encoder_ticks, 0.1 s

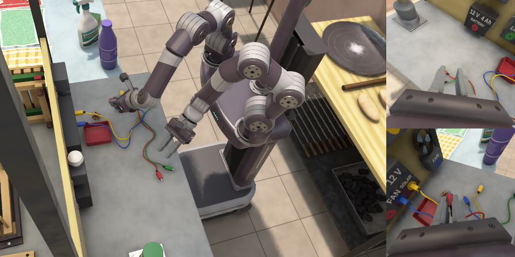R joints -32 24 40 78 119 -55 131, 507 -94 131, 42 -58 -70, -81 -58 -1, 13. L joints -29 -19 65 116 76 -37 154, 381 164 127, 62 33 -71, 47 -88 0, 27. Torso joints 672. Base. Camera 669 806 1324, -29 -49 -82, -94 31 14
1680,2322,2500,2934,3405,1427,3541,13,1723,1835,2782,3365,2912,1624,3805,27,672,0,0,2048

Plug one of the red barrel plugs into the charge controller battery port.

1666,2307,2499,2935,3329,1511,3478,0,1723,1835,2782,3365,2912,1624,3805,27,672,0,0,2048
